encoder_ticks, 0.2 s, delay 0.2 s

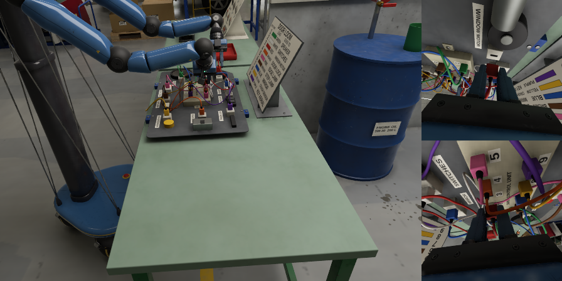R joints -11 40 60 35 -97 -81, 631 27 104, -9 57 -82, -99 -14 1, 23. L joints 13 43 54 38 -99 -89, 677 215 104, 8 -60 -79, 99 14 0, 23. Torso joints 717. Base. Camera 800 -1216 634, -10 82 -56, 99 10 -4
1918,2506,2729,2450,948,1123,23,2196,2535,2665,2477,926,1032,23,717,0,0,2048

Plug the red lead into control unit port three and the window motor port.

1916,2506,2705,2446,971,1108,0,2192,2536,2637,2472,951,1018,0,717,0,0,2048
